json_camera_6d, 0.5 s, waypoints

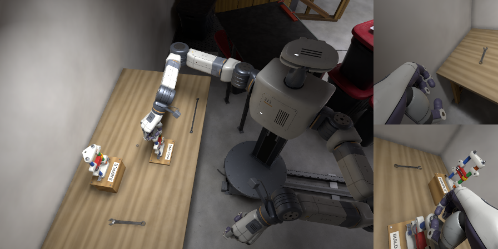R -152 60 1123, 5 63 77, -77 52 -38, 2, tips 18 34 106, 18 59 108, 6 44 74, -10 41 67, -21 41 60. L 153 343 822, -24 33 91, 71 -58 40, 14, tips 17 -26 107, 17 -68 108, 6 -43 74, -10 -40 66, -22 -39 60. Base. Camera 1157, -4 -56 -83
{"right": {"position": [-0.152, 0.060, 1.123], "rotation": [0.638, 0.575, -0.512, -0.768, 0.517, -0.377], "gripper": 0.002, "thumb": [0.018, 0.034, 0.106], "index": [0.018, 0.059, 0.108], "middle": [0.006, 0.044, 0.074], "ring": [-0.010, 0.041, 0.067], "little": [-0.021, 0.041, 0.060]}, "left": {"position": [0.153, 0.343, 0.822], "rotation": [-0.664, -0.742, 0.093, 0.707, -0.582, 0.402], "gripper": 0.014, "thumb": [0.017, -0.026, 0.107], "index": [0.017, -0.068, 0.108], "middle": [0.006, -0.043, 0.074], "ring": [-0.010, -0.040, 0.066], "little": [-0.022, -0.039, 0.060]}, "base": [0.000, 0.000, 0.000]}

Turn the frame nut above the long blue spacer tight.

{"right": {"position": [-0.152, 0.061, 1.124], "rotation": [0.638, 0.580, -0.507, -0.769, 0.519, -0.374], "gripper": 0.003, "thumb": [0.007, 0.034, 0.106], "index": [0.029, 0.059, 0.108], "middle": [0.006, 0.044, 0.074], "ring": [-0.010, 0.041, 0.066], "little": [-0.021, 0.041, 0.059]}, "left": {"position": [0.153, 0.343, 0.822], "rotation": [-0.664, -0.742, 0.093, 0.707, -0.582, 0.402], "gripper": 0.015, "thumb": [0.017, -0.026, 0.106], "index": [0.017, -0.068, 0.108], "middle": [0.006, -0.043, 0.074], "ring": [-0.010, -0.040, 0.066], "little": [-0.021, -0.039, 0.060]}, "base": [0.000, 0.000, 0.000]}
